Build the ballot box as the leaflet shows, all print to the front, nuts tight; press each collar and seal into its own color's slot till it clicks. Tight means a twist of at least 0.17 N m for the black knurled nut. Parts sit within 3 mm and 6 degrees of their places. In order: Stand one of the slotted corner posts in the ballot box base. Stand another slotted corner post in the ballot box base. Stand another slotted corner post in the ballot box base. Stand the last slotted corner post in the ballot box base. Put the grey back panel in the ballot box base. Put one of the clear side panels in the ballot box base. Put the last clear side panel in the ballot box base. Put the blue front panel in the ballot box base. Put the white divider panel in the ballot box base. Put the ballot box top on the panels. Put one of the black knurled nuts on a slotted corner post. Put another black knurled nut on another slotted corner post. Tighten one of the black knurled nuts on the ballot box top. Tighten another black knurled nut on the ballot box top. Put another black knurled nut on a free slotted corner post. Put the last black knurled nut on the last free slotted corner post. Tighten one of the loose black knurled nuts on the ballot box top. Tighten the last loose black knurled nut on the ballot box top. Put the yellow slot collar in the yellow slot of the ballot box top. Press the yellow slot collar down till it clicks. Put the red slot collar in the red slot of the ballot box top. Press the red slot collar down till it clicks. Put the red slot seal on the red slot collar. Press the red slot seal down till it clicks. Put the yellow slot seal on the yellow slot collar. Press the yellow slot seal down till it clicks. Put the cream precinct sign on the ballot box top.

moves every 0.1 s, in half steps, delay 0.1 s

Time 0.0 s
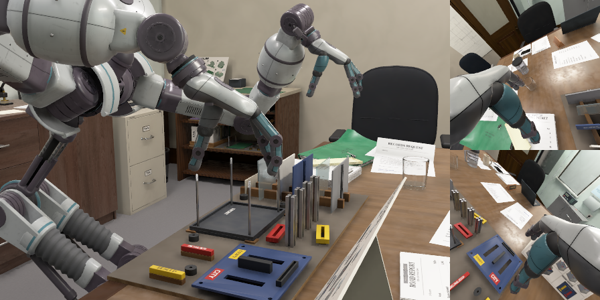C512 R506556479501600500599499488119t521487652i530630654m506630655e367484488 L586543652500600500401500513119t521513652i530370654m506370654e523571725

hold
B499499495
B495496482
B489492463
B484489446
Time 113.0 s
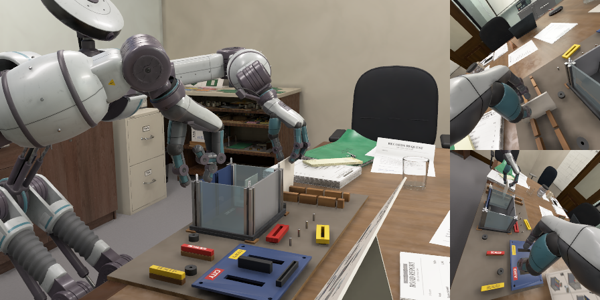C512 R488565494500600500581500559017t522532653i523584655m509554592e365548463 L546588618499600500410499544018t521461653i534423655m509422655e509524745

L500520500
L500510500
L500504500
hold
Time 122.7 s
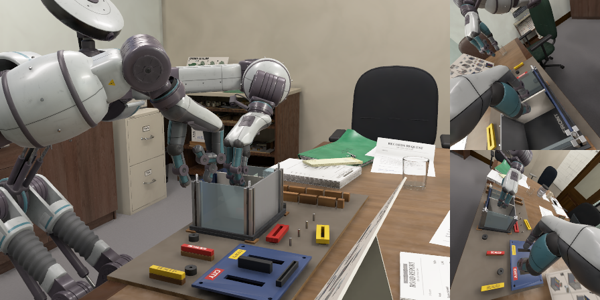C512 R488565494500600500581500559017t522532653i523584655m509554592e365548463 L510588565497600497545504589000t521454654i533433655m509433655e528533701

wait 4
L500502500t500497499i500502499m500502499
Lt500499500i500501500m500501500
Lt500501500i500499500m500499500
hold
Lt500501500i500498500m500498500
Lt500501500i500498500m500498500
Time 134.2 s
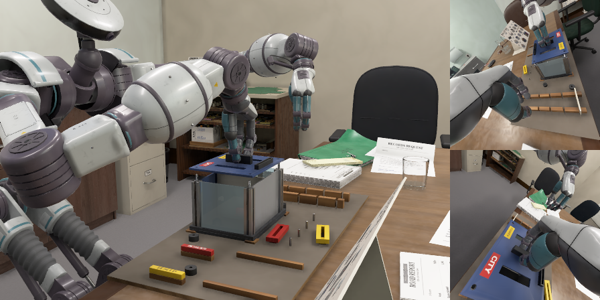C512 R511571566500600501545499589009t521543653i534573655m509573654e418557477 L557565632500600500498500600018t521461654i534422654m509423654e503528754

Rt503511497
R500500500
hold
Rt502511497
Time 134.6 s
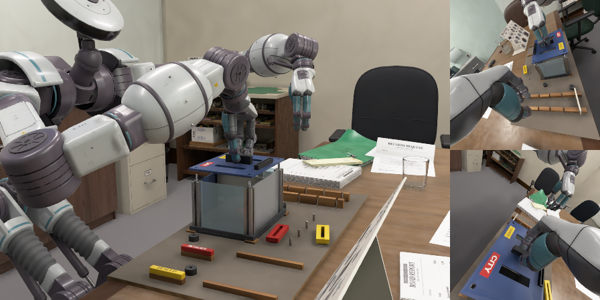C512 R511571566500600501545499589009t522543653i534573655m509573654e418557477 L557565632500600500498500600018t521461654i534422654m509423654e503528754

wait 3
R500502500501500497500
R500508500502500495500
hold
R499502498
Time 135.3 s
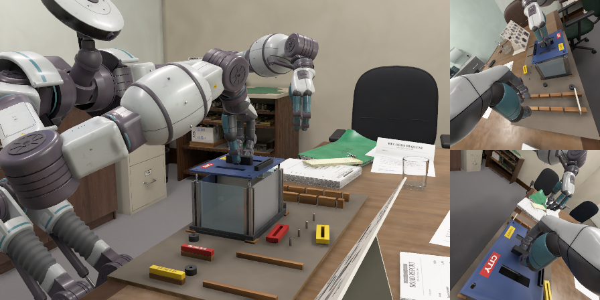C512 R511573566502600501545498589009t522543653i534573655m509573654e417559477 L557565632500600500498500600018t521461654i534422654m509423654e503528754

hold
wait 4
R500500500
R501502502
R501504502502500499500
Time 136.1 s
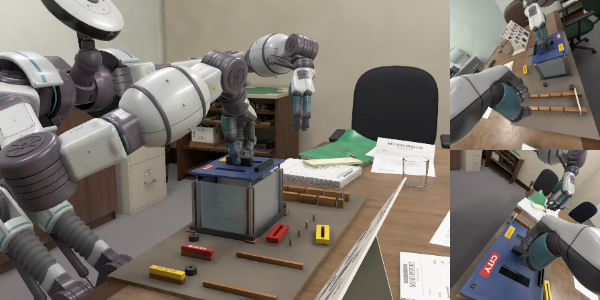C512 R511573565503600502545497589009t522543653i534573655m509573654e417559477 L557565632500600500498500600018t521461654i534422654m509423654e503528754

R500504500
R499506498
R500506500
hold
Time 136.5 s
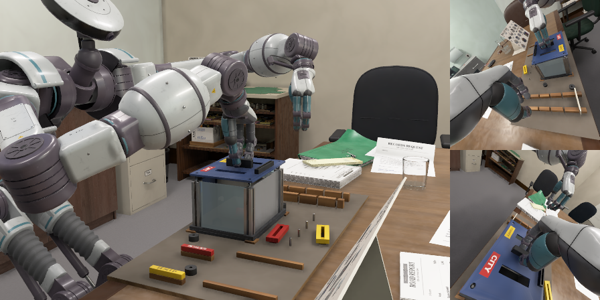C512 R511574565503600502545497589009t522543653i534573655m509573654e416560477 L557565632500600500498500600018t521461654i534422654m509423654e503528754

hold
hold
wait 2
R499506498498500501500
R499514498
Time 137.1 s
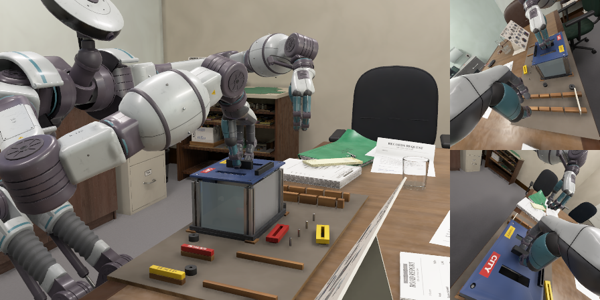C512 R511575566503600502545497589009t522543653i534573655m509573654e416560477 L557565632500600500498500600018t521461654i534422654m509423654e503528754

R500516500
R500510500
R500504500
hold
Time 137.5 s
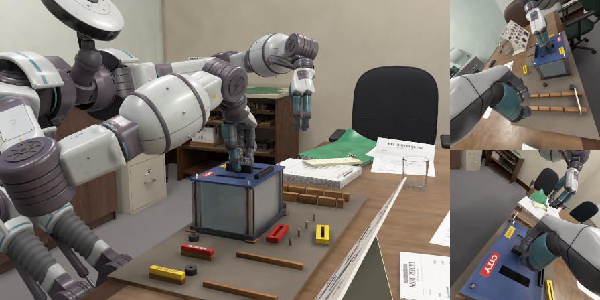C512 R511577565503600502545497589009t522543653i534573655m509573654e416561477 L557565632500600500498500600018t521461654i534422654m509423654e503528754

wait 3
R498500501t501506499i499497499m500498499
Rt500499500i500499500m500499500
R500500500i500501500m500501500
Rm500501500
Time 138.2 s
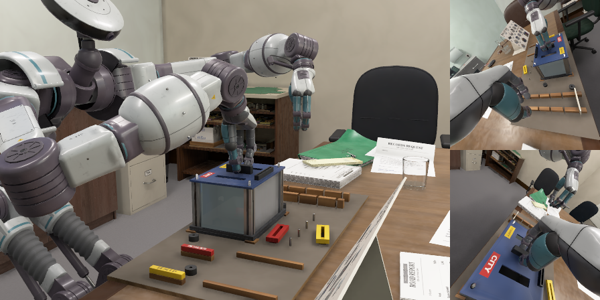C512 R511577565503600502545497589012t522541653i534574655m509574655e416561477 L557565632500600500498500600018t521461654i534422654m509423654e503528754

Rt500500499i500501500m500501500
Rt500499500i500502500m500502500
Rt500495500i500506500m500505500
Rt500492501i500508500m500508500
Rt500494500m500506500
Ri500503500
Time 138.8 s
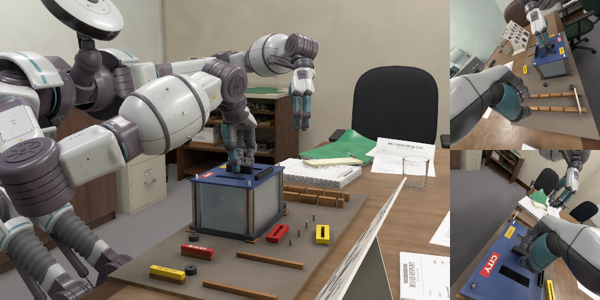C512 R511577565503600502545497589025t522535653i534581655m509580655e416561477 L557565632500600500498500600018t521461654i534422654m509423654e503528754

hold
hold
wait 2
R500486500t500497500i500503500m500503500 L492506497500494500500t500503499i500497500m500497500
R499470498 L481512494500488500500t500507499i500494500m500493500
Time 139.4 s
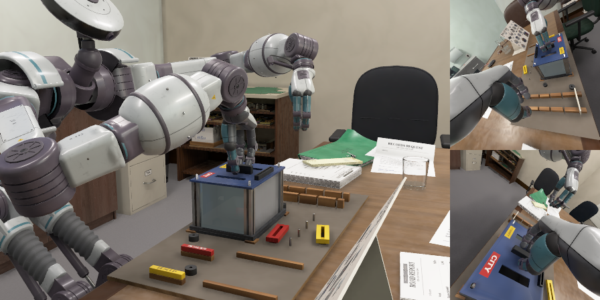C512 R511577565502600502545497589029t522533653i534583655m509583655e416561477 L557565632500600500496500600019t521462654i534422654m509422654e503528754

R496452491500506500500e502470495 L464524486500480500500t500508499i500493500m500493500
R491446478500514500500e487466487 L452532479500472500500t500505500
R480464445501524502500e451474473 L440540474500466500500
R467490414501530502500e417486463 L436540474500462500500
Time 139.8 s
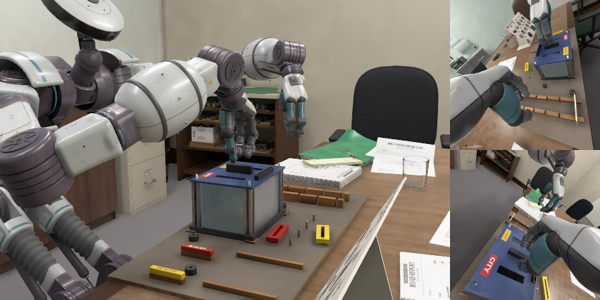C512 R509568561502600501553498585033t521531653i534585655m509585655e412556474 L548571629500600500478500598033t521469653i534415654m509415654e500529757

R460516395501534502500e393496459 L435542472500462500500
R459528395500536500500 L435542472500462500500
R462534396498536501500 L437544471497462499500
R461538399498536501500 L438546473498462501500e508500494
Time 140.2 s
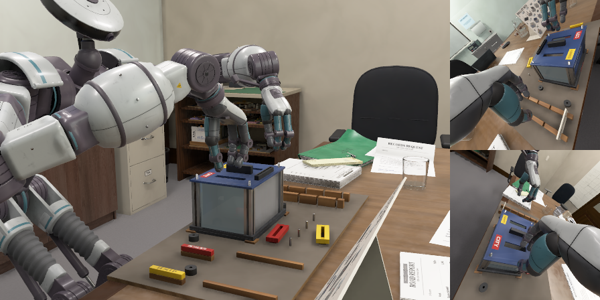C512 R501572539502600501572498569034t521531653i534585655m509585655e390555467 L535580623500600500453500588033t521469653i534415654m509415654e499530758

R461538399500536500500e394496483 L438546473500462500500
R461538399500536500500e393488486 L438544473500462500500
R462536396500536500500 L440548474500462500500
R461540399498536501500 L444554476500462500500
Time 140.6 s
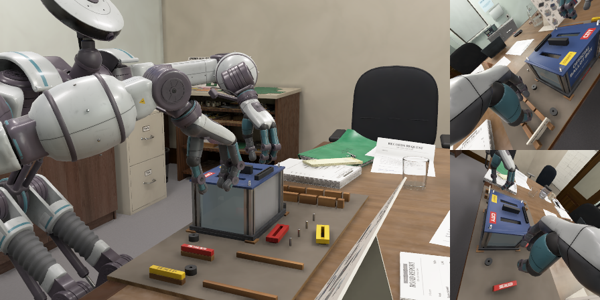C512 R494580518502600501587498549034t521531653i534585655m509585655e369554464 L522589618499600500431500572033t521469653i534415654m509415654e503530753

R462542400498536501500 L452558479500462500500
R464546404498534501500 L458562483500464500500
R466560412500534500500 L472560489501470502500
R472570425500534500500 L488552495503474501500
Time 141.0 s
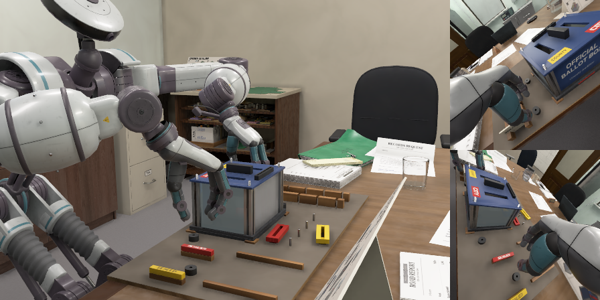C512 R486589499501600501596498526034t521531653i534585655m509585655e352552464 L514601614499600499415500553033t521469653i534415654m509415654e511535743

R481576453500530500500e461496506 L497538499502482499500
R493572481498526501500e479502503 L500524500502490499500
R499554498498518501500 L500512500500496500500
R499534503498510501500 L500504500500498500500
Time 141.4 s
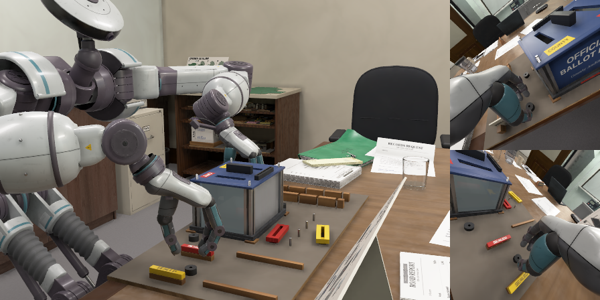C512 R484602492501600501600499509034t521531653i534585655m509585655e346552465 L514607614499600500411499545033t521469653i534415654m509415654e513537740

R501516502499504498500
R500506500499502498500 L500500500
hold
hold
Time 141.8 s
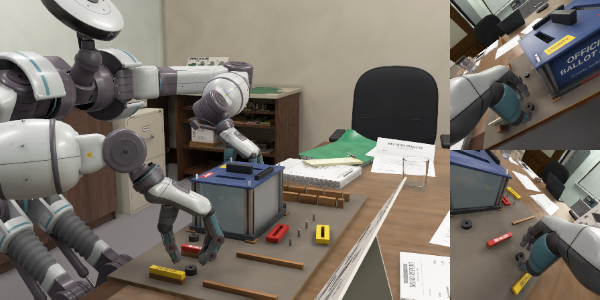C512 R484605493501600500600499506034t521531653i534585655m509585655e346553465 L514607614499600500411500545033t521469653i534415654m509415654e513537739

hold
R500504500 L500506500
R501512497 L502512499
R501520497 L502520499
R500526500 L500524500
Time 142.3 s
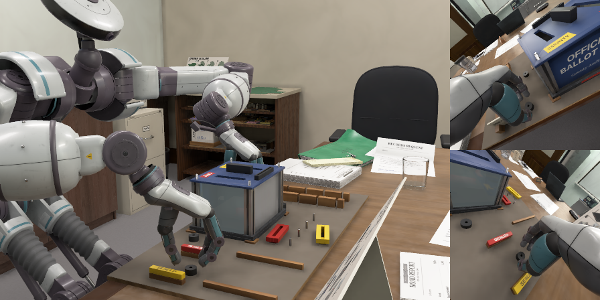C512 R484607492501600500600499506034t521531653i534585655m509585655e346554465 L514609614499600500411500545033t521469653i534415654m509415654e513539739

R500524500 L498522501
R500518500 L500516500e502500495
L500508500e502494495
Le500498500
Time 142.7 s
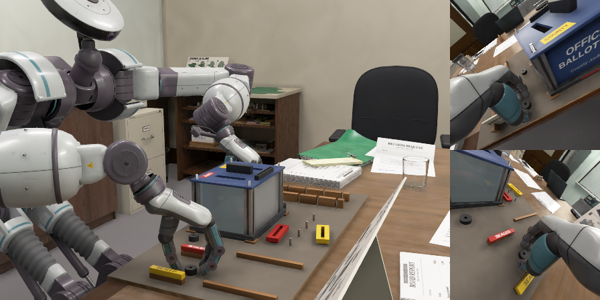C512 R484611492501600500600499506034t521531653i534585655m509585655e346555465 L514613614499600500411500545033t521469653i534415654m509415654e514539739

L500500500
hold
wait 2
Rt500503501i500496500m500496500 Lt501497500i500502500m500503500
Rt500505501i500494500m500494500 Lt501495500i500504500m500505500
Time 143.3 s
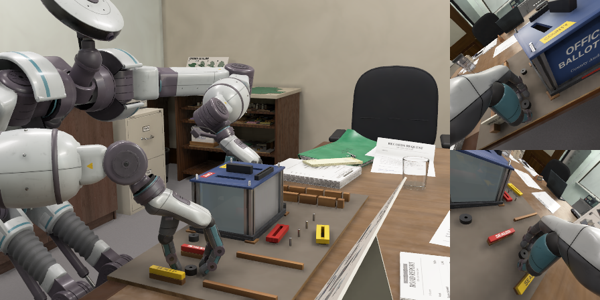C512 R484611492501600500600499506034t521531653i534585655m509585655e346555465 L514613614499600500411500545033t521469653i534415654m509415654e514540739

Rt500505500i500494500
R500502500t500507500i500494500m500494500 Lt500496500i500504500m500505500
Rt500507500i500494500m500494500 Lt500497500i500504500m500505500
Rt500506500i500494500m500494500 Lt500497500i500504500m500505500
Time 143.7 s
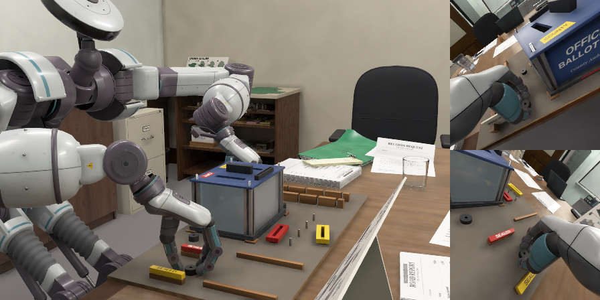C512 R484611492501600500600499506022t522536654i534577655m509578655e346555465 L514613614499600500411500545023t522464653i534420654m509421654e514540739

Rt500508499i500494500m500494500 Lt500497500i500504500m500505500
Rt500505498i500498499m500498499 Lt500501500i500504500m499500500
Rt500509498i499498499m499498499 Li500504500
Rm499498498 Li500504500m500499500
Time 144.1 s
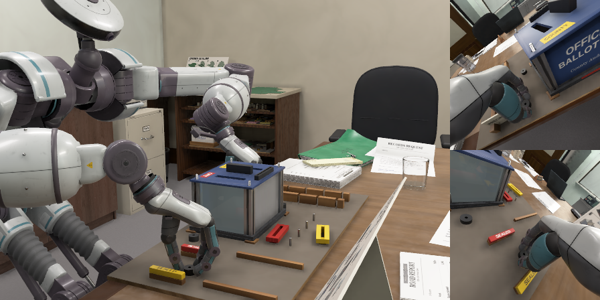C512 R484611492501600500600499506017t521537654i534574655m509574655e346555465 L514612614499600500411500545018t522463653i534425654m509424655e514539739

Li500499500
Rt501508498i500497499 Lt500496499i500500499m500502499
hold
Li500501500
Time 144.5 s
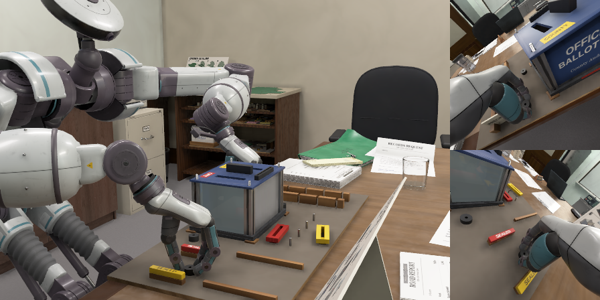C512 R484611492501600500600499506016t521538654i534574655m509574654e346555465 L514613614499600500411500545019t522463653i534425654m509424655e514540739

hold
R500500500 L500498500
R500488500500498500500 L500486500502498499500
R504472503500494500500 L500470500502494499500
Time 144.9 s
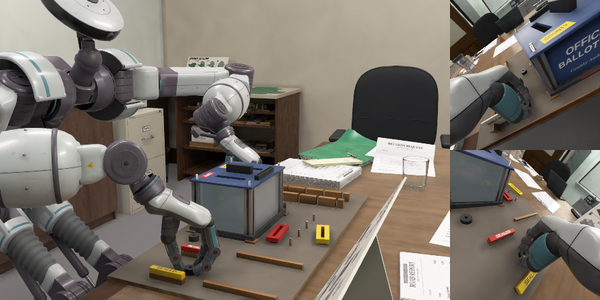C512 R484611492501600500600499506015t521539654i534575655m509574654e346555465 L514612614499600500411500545017t522462653i534425654m509424654e514539739

R509452509500482500500t501505499 L500448500500484500500
R514440520500470500500 L499430498500472500500e516468470
R522438531500462500500 L497418495500462500500e524458450
R531440540500458500500t501506499i499496499 L494416487500460500500t500497500e529454437
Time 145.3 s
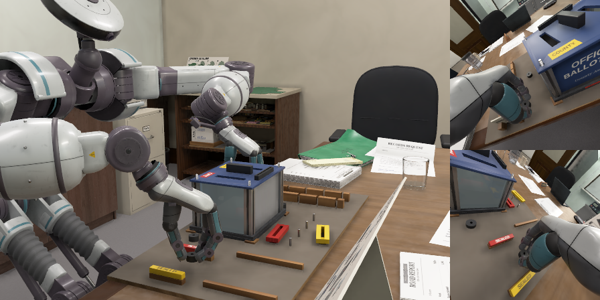C512 R486601495501600500598499521015t521539654i534575655m509574654e350554465 L514601614500600500405500532017t522462653i534425654m509424654e516534734

R536448545501458502500 L491418478503458501500i499502500e535452418
R537448549501458502500t501507498 L486422467503458501500e539452403
R540450549502458499500e580504499 L481424456502458499500t500496499i499502499m500503500e536440388
R539454552502458499500e583504501 L475428450502460499500i500502499e528416384
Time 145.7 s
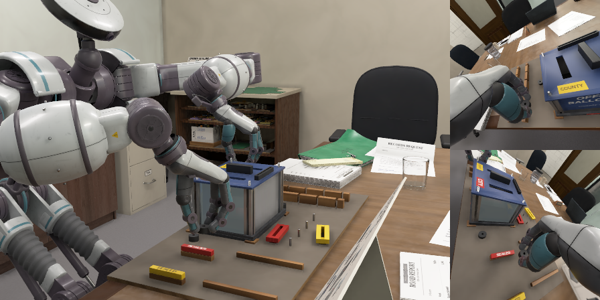C512 R492591503501600500589499545015t521539654i534574655m509574654e361555464 L512587610499600499400499507017t522462653i533426655m509424654e521527722

R540456554500460500500e585506505 L475432445503460501500i500502499e514388379
R540456554500460500500e591504509 L475440445503460501500e501382384
R540454554501458502500 L477466449502464499500e494398398
R540456554501458502500 L480492459502472499500e491426413
